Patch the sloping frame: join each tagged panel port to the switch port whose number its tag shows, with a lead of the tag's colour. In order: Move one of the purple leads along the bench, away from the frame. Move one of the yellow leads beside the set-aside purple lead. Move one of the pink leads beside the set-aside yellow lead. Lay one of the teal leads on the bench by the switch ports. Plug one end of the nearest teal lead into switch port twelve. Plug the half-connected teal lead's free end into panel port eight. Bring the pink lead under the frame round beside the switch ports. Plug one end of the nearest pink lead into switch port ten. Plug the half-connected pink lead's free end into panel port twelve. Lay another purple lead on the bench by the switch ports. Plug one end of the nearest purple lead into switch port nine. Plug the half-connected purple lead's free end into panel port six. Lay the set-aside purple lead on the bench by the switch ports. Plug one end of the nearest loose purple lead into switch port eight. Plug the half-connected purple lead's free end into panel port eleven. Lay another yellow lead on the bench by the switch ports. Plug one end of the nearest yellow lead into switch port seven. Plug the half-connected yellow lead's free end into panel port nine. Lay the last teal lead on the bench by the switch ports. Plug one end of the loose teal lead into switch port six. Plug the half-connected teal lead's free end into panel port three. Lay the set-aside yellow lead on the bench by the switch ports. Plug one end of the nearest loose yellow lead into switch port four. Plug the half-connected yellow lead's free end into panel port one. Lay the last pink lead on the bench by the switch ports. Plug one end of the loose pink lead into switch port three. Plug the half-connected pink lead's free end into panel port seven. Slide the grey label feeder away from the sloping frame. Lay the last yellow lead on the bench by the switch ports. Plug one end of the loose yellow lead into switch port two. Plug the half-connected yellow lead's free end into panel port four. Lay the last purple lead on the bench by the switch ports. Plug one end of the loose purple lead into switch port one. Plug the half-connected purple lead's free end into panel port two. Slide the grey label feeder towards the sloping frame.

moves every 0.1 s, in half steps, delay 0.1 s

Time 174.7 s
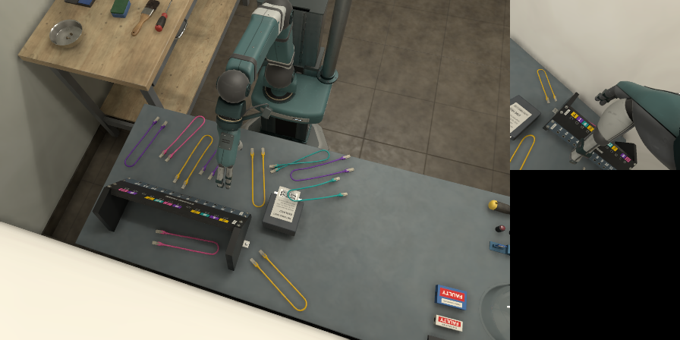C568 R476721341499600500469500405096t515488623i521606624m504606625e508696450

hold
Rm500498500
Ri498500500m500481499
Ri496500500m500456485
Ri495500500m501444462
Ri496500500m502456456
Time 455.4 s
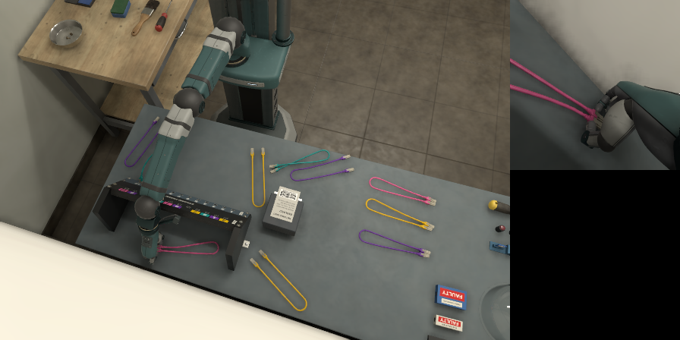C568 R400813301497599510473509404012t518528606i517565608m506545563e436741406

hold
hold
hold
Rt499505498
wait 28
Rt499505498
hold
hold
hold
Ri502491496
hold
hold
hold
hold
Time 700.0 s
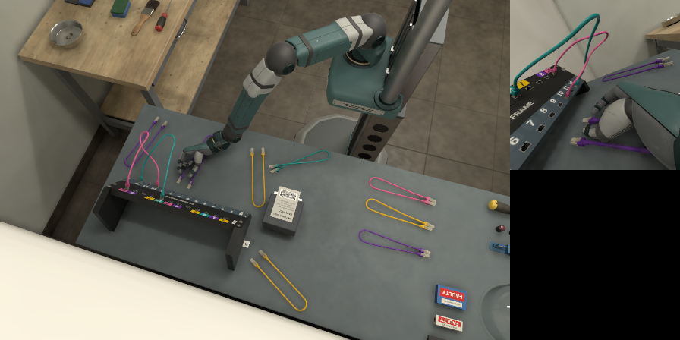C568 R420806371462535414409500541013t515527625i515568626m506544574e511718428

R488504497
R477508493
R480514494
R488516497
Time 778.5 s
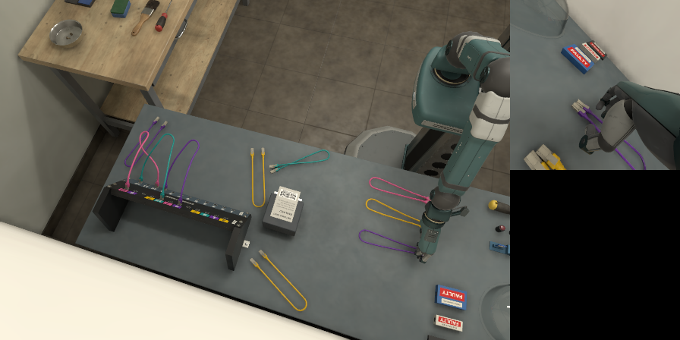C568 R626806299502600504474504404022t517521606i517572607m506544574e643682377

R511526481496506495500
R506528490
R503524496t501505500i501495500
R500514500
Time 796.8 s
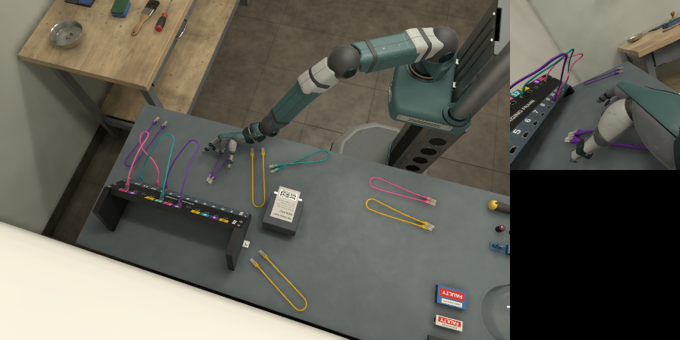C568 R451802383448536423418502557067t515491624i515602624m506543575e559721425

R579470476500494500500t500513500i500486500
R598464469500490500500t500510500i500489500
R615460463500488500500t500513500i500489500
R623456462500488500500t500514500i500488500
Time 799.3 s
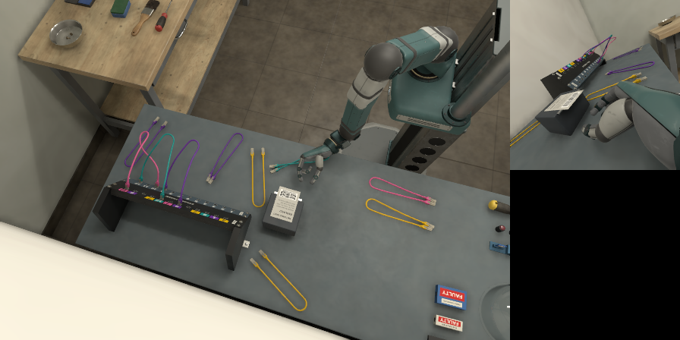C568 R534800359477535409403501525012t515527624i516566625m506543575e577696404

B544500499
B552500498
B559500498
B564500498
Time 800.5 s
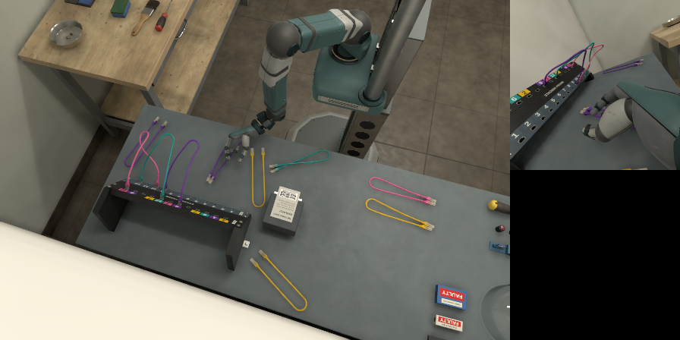C568 R464800383476535410404501527012t515527624i516566625m506543575e509696426

B528500499
B517500500
hold
hold
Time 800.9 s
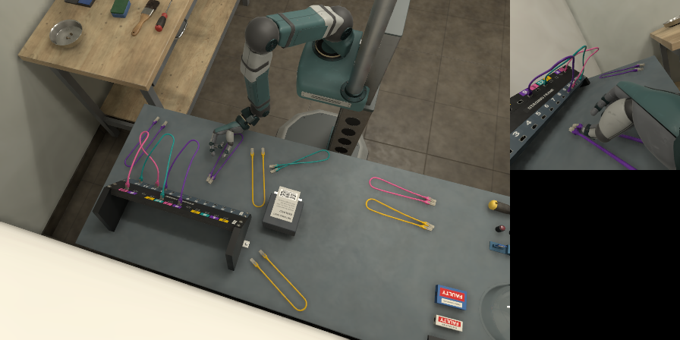C568 R452800387476535410404501527012t515527624i516566625m506543575e497696431

hold
hold
hold
R491504491
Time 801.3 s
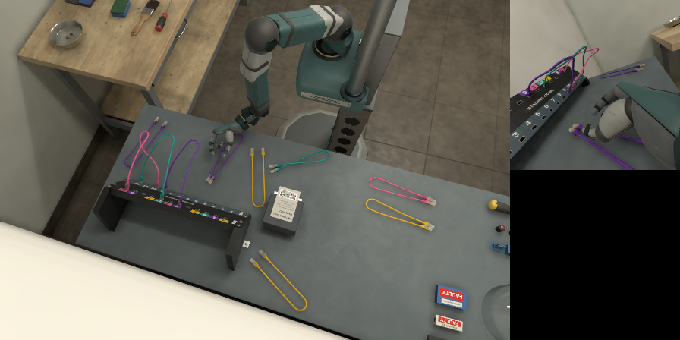C568 R452800387475535410404501527012t515527624i516566625m506543575e497696431

R484510481
R477514480501500497500
R478514486
R486508493500500500500
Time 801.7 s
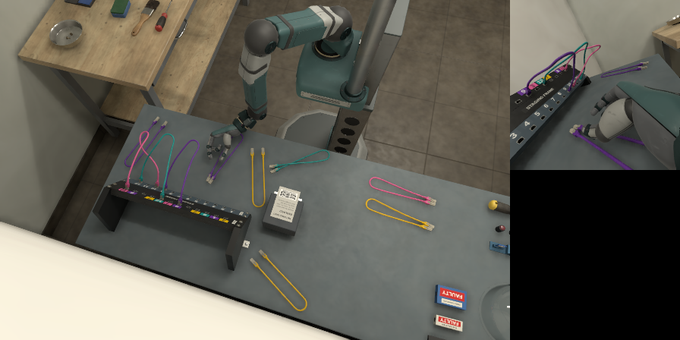C568 R449802384476536410404502526012t515527624i516566625m506543575e496697430

hold
hold
hold
R500510500
R501520502
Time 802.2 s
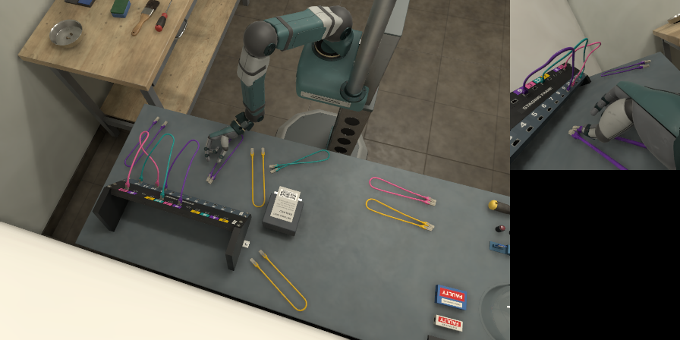C568 R447803383476536410404502526012t515527624i516566625m506543575e496699430

R501528502
R501528502
R500522500
R502518499t500494500i500507500
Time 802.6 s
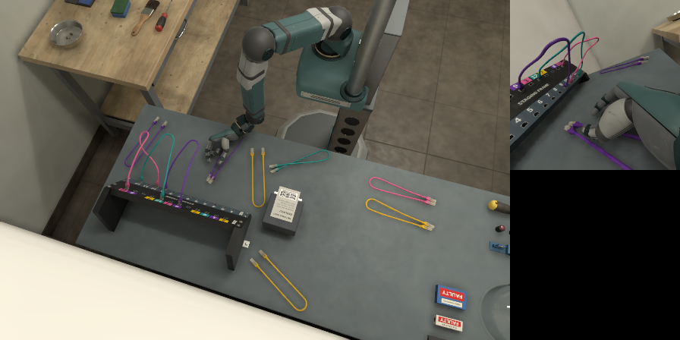C568 R447808383476536410404502526012t515527624i516566625m506543575e494703428

R503510501t500490500i500510500
R505504502
R507500501
R506500499
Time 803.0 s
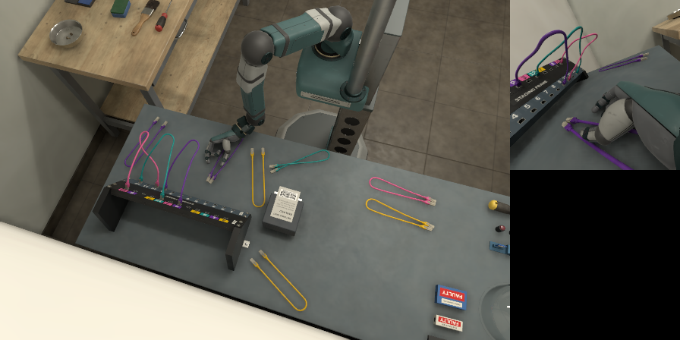C568 R448810383476536410404502526022t515521624i516573625m506543575e494706428

R506500499
R506500499500498500500
hold
hold
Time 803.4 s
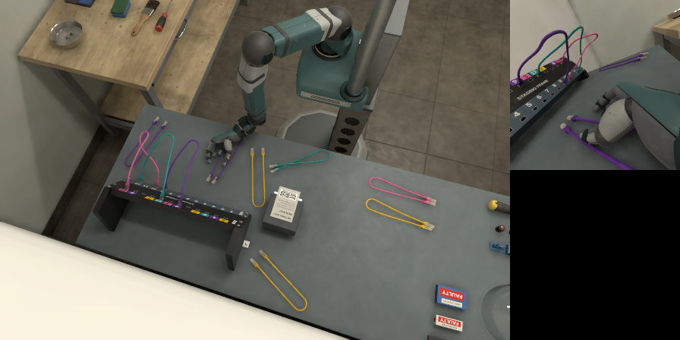C568 R449810383477536410403502526027t515518624i516576625m506543575e494706427

R500498500500500500500t500505500i500495500
Ri500490500
Ri500494500
Rt500504500i500496500
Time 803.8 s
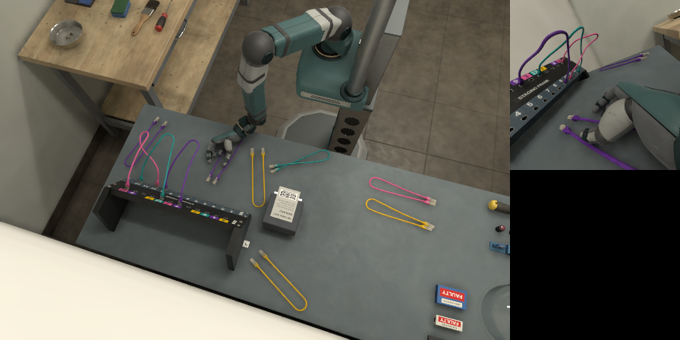C568 R449810383477536410403502526022t516521624i516572625m506543575e494706427

Rt499504500i499497500
hold
Rt500504500
Ri500497499m500500499
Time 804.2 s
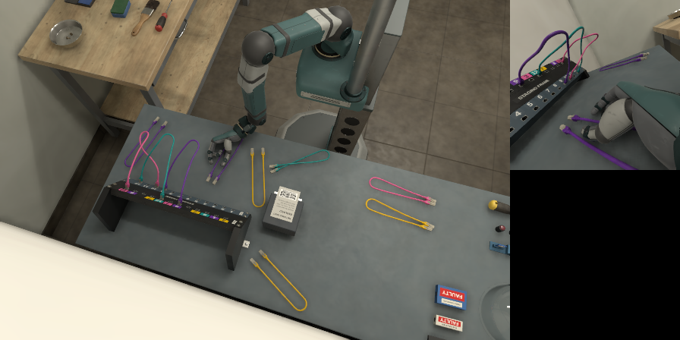C568 R449810383477536410403502526015t515525624i515567625m506543575e494706427

Rt501507498i501492498m500500497
Rt500501500i500498500m500500499
Rt500504499i501495499m500500499
Rt499498501i499504501m500500502
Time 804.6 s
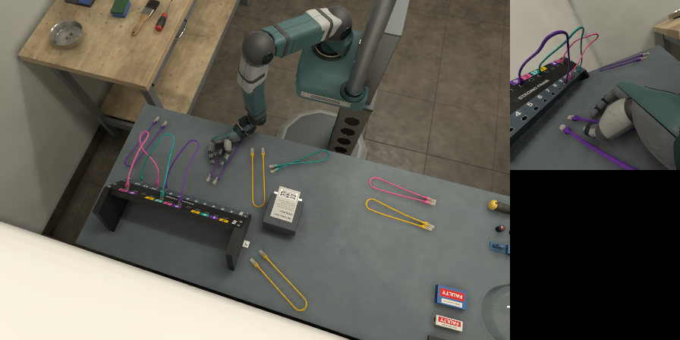C568 R449810383477536410403502526008t516530624i516562624m506543573e494706427

hold
hold
R499488498
R497476495i500501500
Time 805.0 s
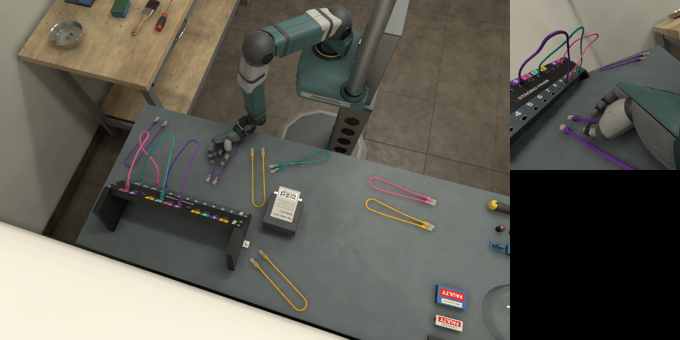C568 R449810383477536410403502526011t515528624i515565625m506543574e494706427

R491480480501498502500
R483494464499496503500
R479502455499496503500
R480504457500496500500
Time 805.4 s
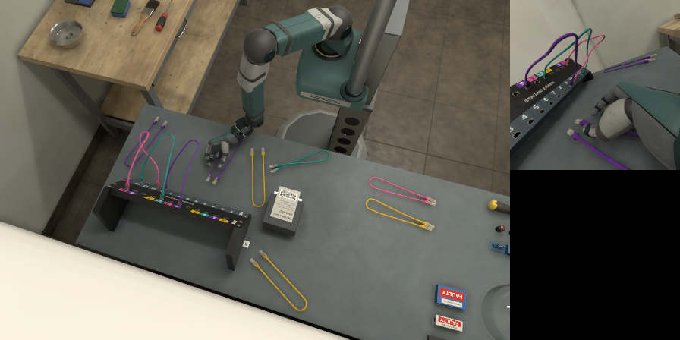C568 R447807379478535409403501524011t515528624i515565625m506543574e495703427

R484508470
R490514483501498502500
R497516493
R499514498
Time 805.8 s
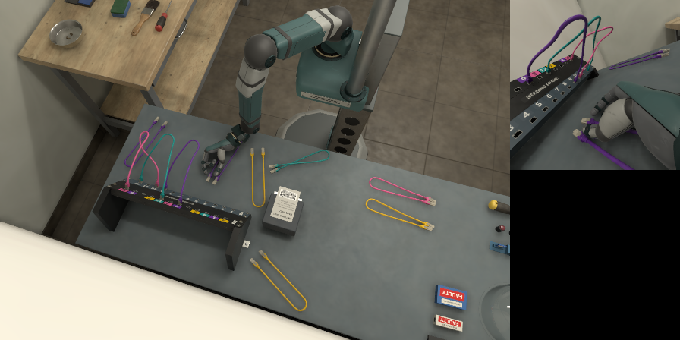C568 R444809372480535409402500522011t515528624i515565625m506543575e496706425

hold
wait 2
Rt499502500i500499500
Rt499505500i500496500
hold
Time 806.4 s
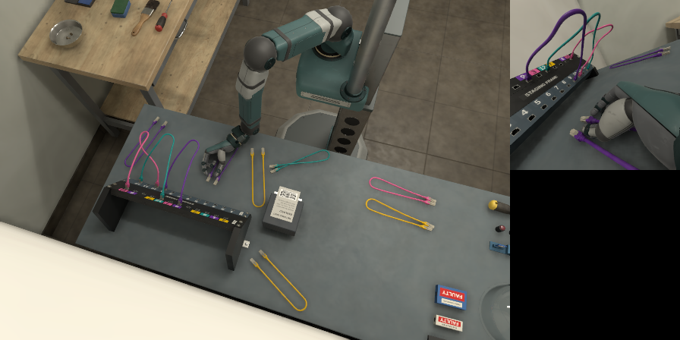C568 R444810372480535409402500521011t516528624i515565625m506543575e495708424

Rt499505500i500496500
Rt499505500i500496500
Rt499505500i500496500
Rt499505500i500495500
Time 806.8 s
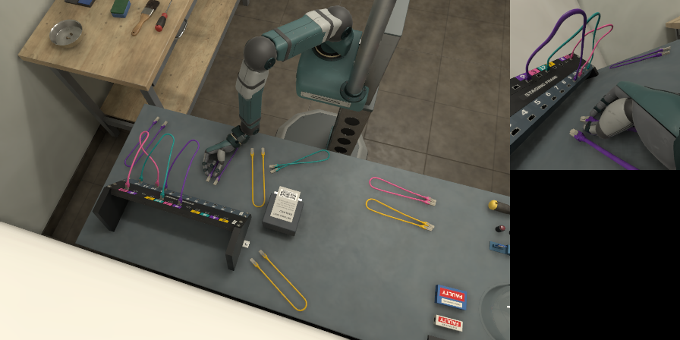C568 R444810372480535409402500522004t516533625i515561625m506543574e495708424

R500502500t500504499i501496499
Rt500509496i502490496m500500497
Rt501515494i503485494
Rt501518494i503483494m500500497
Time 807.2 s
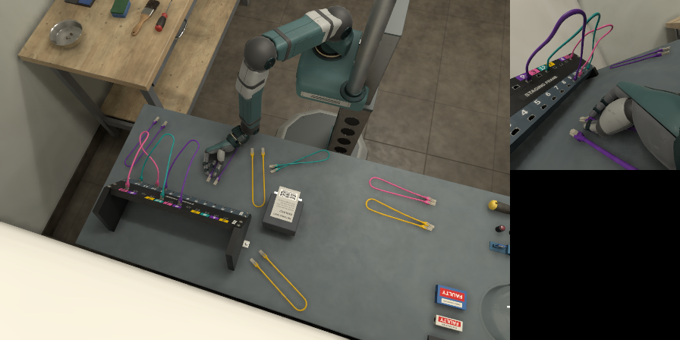C568 R444810372480535409402500522001t516535625i516559626m506543574e495708424

Rt500518494m500500497
Rm500500497
Rm500500497
Rm500500497
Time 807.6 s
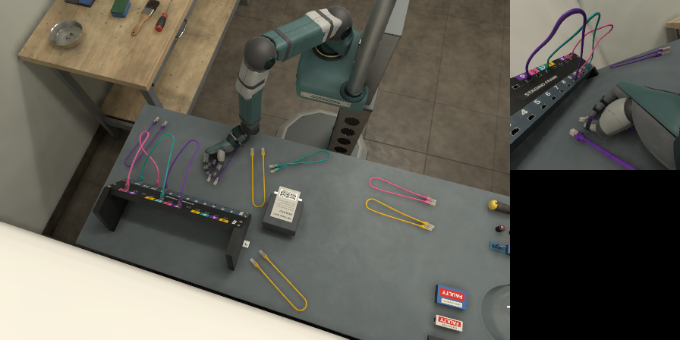C568 R444811372480535409402500521000t517536624i517558625m506544571e495708424

hold
Rm500500497
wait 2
R500492500m500500497
R498484501
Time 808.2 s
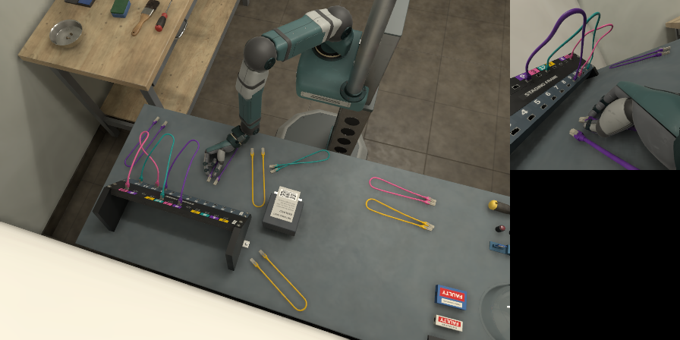C568 R444810372480536409402500521000t516536624i517558626m506544567e495708424

R489480505500502500500t501515495i501486495m500500497
R477480513500504500500t501509497i500491497m500501498
R459484521502508499500t501508498i500492498
R447490529503510496500
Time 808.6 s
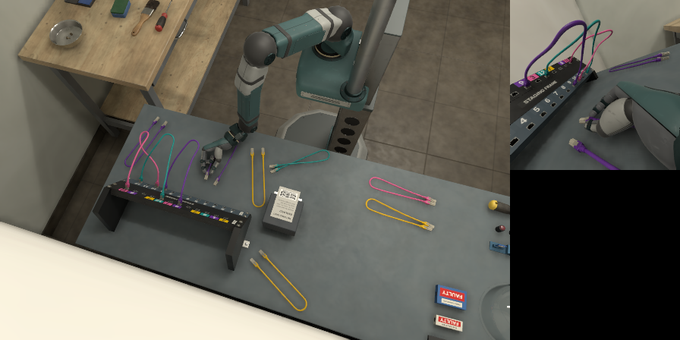C568 R441807373478536409403500524001t515536624i516559626m506545563e495705426

R440492533503510496500
R438492533502510499500
R438494533504510498500
R438494533504510498500
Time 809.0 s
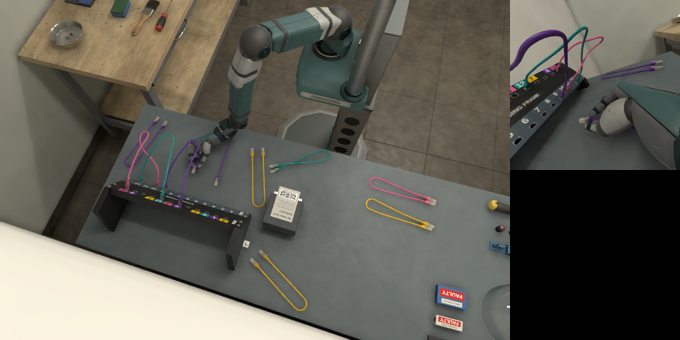C568 R428805379472538412405501531001t515536624i516559626m506545563e492703431

R440492533504510498500
R444494531502510499500
R453494527502508499500
R467498520
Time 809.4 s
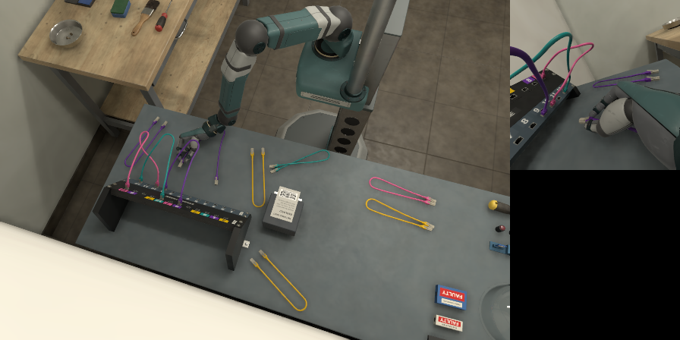C568 R416804385467540415407502537001t515536624i516559626m506545563e489703436

R484498512502502499500
hold
R499498503
hold
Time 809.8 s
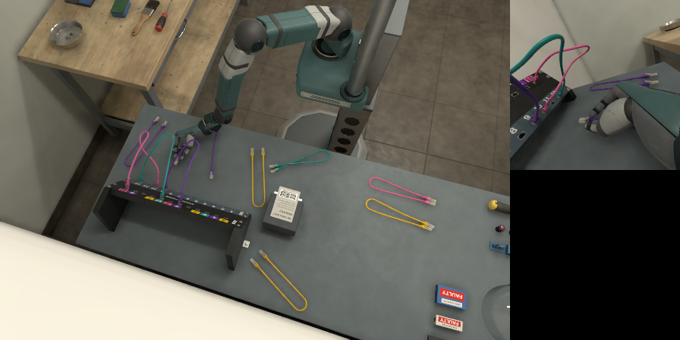C568 R413804387466541416408502539001t515536624i516559626m506545563e488704438

R498500501500500500500 B499500500
R500500500 B491500500
B477500501
B461500501
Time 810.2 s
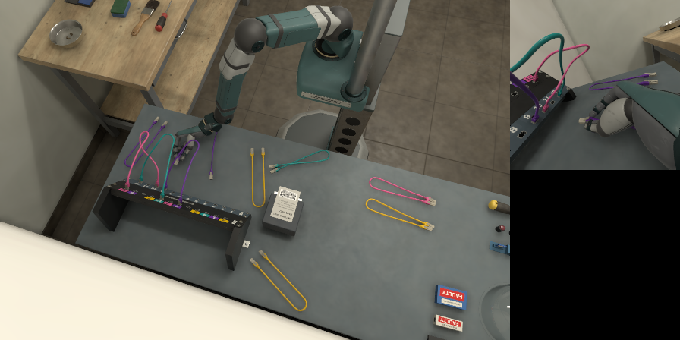C568 R415804387466541416408502539001t515536624i516559626m506545563e489704438

B449500502
B443500503
B444500503
B449500503
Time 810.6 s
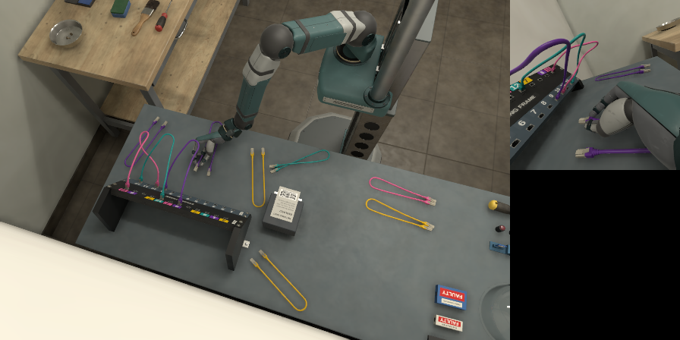C568 R436804379466541415408502538001t515536624i516559626m506545563e508704431

B460500502
B475500501
hold
hold
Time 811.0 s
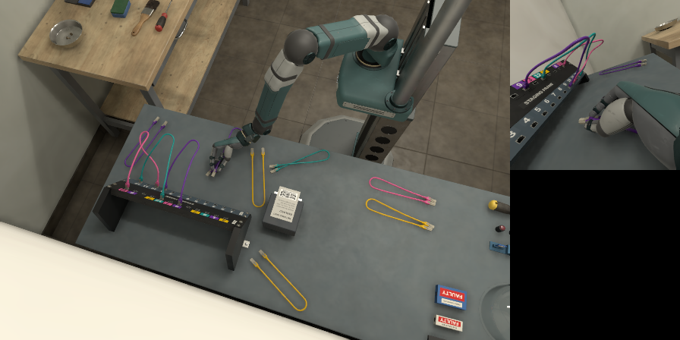C568 R450804374466541415407502538001t515536624i516559626m506545563e524704425

hold
hold
R502498499
hold
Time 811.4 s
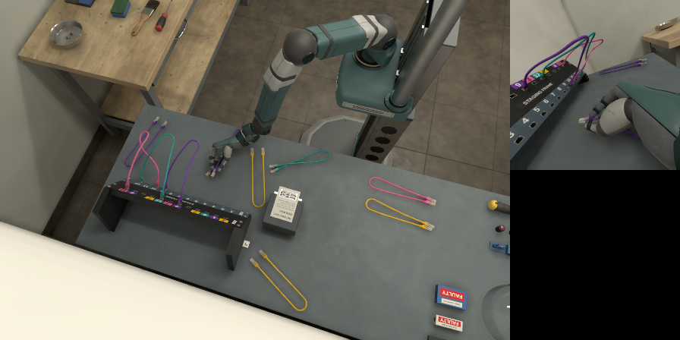C568 R450804374466541415407502538001t515536624i516559626m506545563e524704425

hold
hold
R488494497502500499500
R472488491506500499500
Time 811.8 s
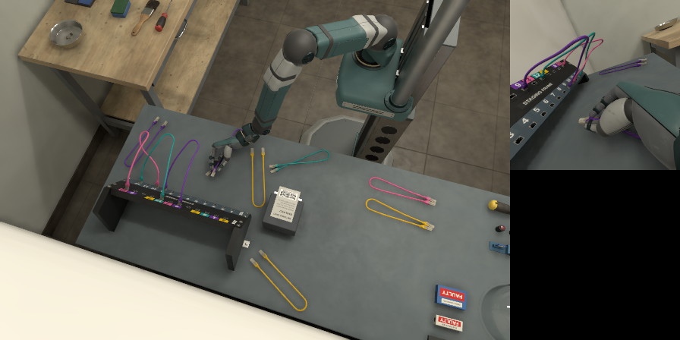C568 R449804374466541415407502538001t514536624i516559626m506545563e524704425

R455482488510498498500
R444478484514498496500
R437474483514498496500i501490497
R435474484514498496500t502510497i502489496
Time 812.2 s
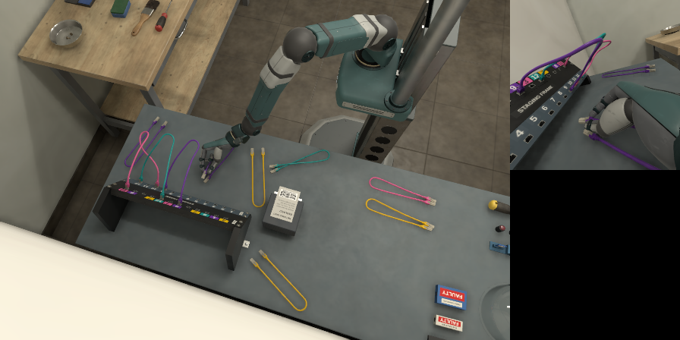C568 R441801372468547418407501537001t515536624i516559626m506545563e524703426

R435474484514498496500t502512496i502487495
R435474484514498496500t502514496i503486495
R436474481514496496500t502515495i503485495
R440474480514496496500t502517494i503484494
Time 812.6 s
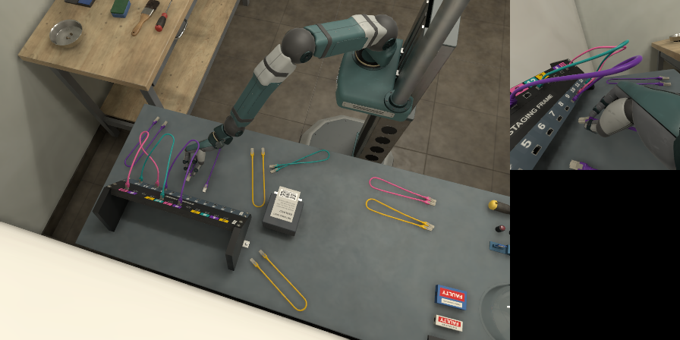C568 R428796368471555422407500535001t515536624i516559626m506545563e523704427

R452482474510496498500
R468490469504496498500
R481498469502496499500t502513495i501485494
R487498473t501509497i500490496
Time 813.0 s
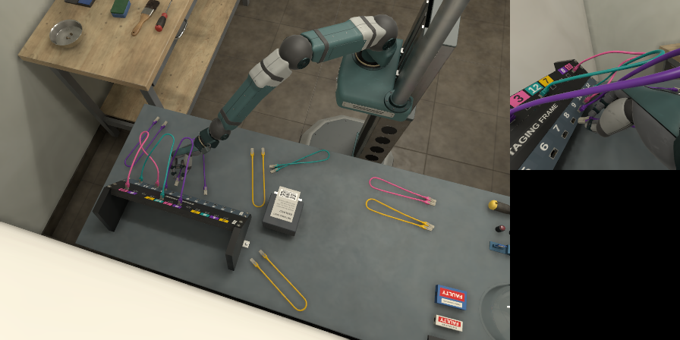C568 R418792361475561425405500532000t514537624i517559626m506545563e522710426

R493500486t501508498i500491497
hold
hold
hold
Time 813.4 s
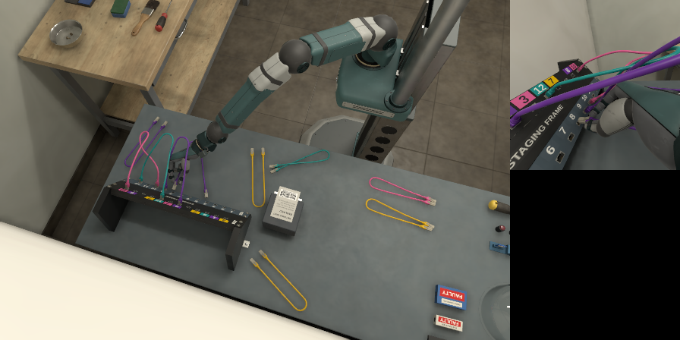C568 R416792358475561425405500531001t514536625i516559626m506545563e521713425

hold
R500500496506500493500
R497502495508498485500
R495504494507498488500
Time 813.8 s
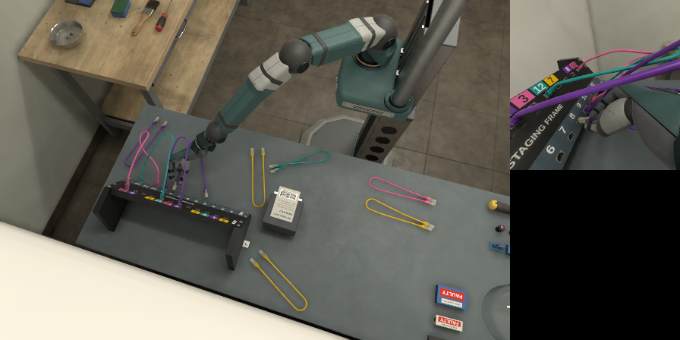C568 R416793358477563426405501531001t514536625i516559626m506545563e521713425

R496508495506500493500
R496506497
hold
R500500500500500500500
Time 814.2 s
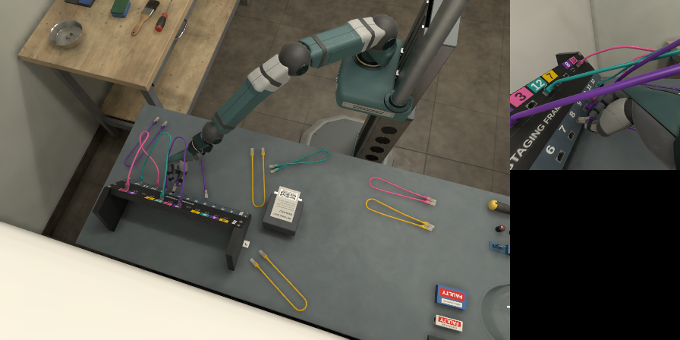C568 R416794357481567428405506531001t514536625i516559626m506545563e521715424

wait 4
R501500497
hold
hold
hold
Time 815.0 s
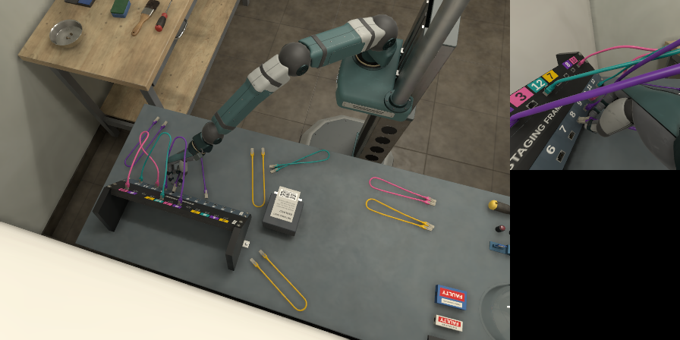C568 R416794357481567428405506531001t514536625i516559626m506545563e521715424

R499502498499500498500
R498504496
R498504496499500498500
R497504499
hold
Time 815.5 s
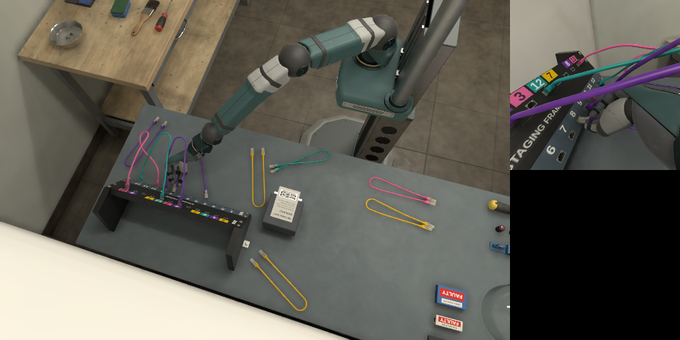C568 R415794357481567428405507531001t514536625i516559626m506545563e521716424

R499500498
hold
hold
hold
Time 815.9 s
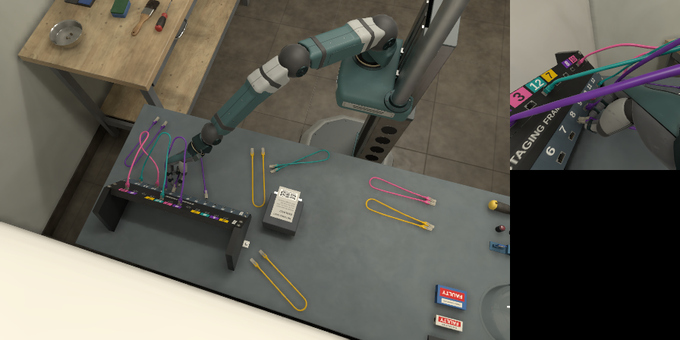C568 R415795357481567428405507531001t514536625i516559626m506545563e521717424

hold
hold
R499502498
hold
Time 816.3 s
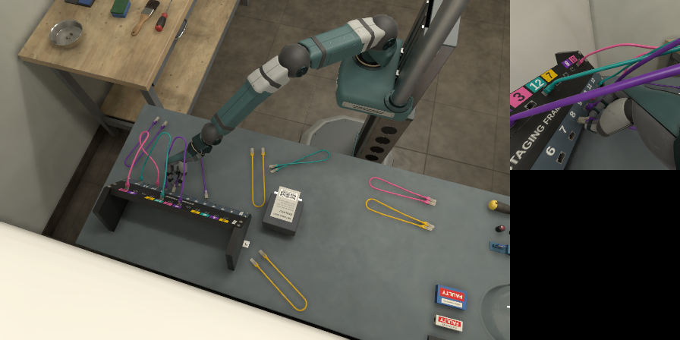C568 R415795357481567428405507531001t514536625i516559626m506545563e521717424

hold
hold
R500502500
hold
hold
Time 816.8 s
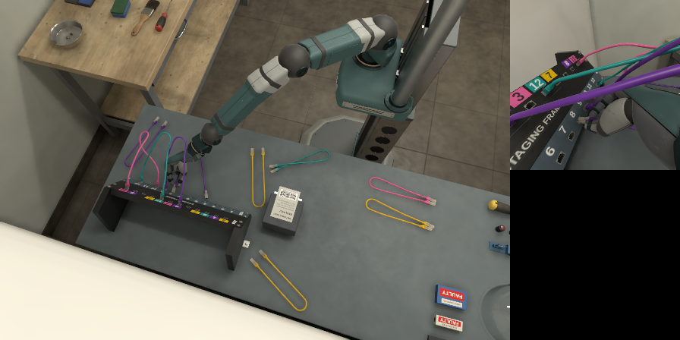C568 R415795357481567428405507531001t514536625i516559626m506545563e521717424

R500500500
hold
hold
R499502498
hold
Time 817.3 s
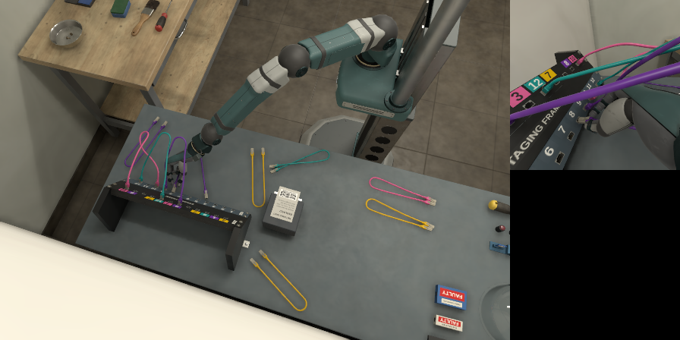C568 R415795357481567428405507531001t514536625i516559626m506545563e521717424

R499502498
R498502496
R498504496t502511497i502489497
Rt502513496i502487496
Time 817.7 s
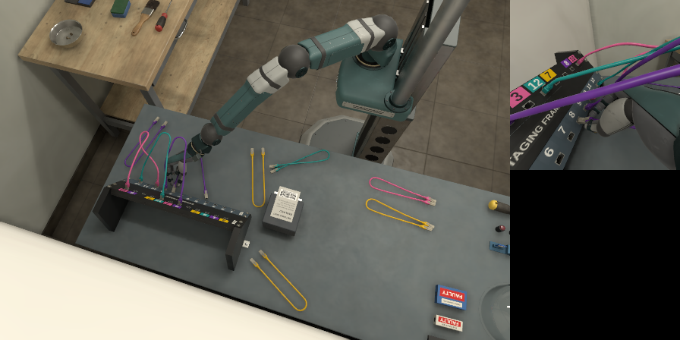C568 R415795357481567428405507531001t514536625i516559626m506545563e521718424

Rt502514495i502486495
Rt503516494i503484494
Rt503518494i503482493
hold
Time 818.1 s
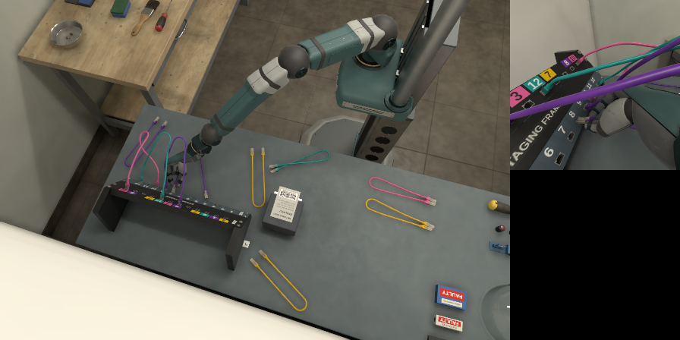C568 R414795357481567428405507531000t514536624i516559626m506545563e521718424

hold
hold
hold
R498500496507496497500
